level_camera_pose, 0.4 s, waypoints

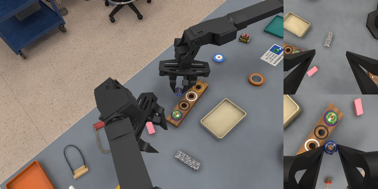R 38 609 401, -18 98 -12, -98 -18 0, 28. L -33 541 205, 45 87 -21, -39 -2 -92, 66. Camera 1541, -12 84 54, 99 14 0
R510652350482598488402482500028 L492635301545587479461498408066

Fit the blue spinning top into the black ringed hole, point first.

R512653347478593472409491541018
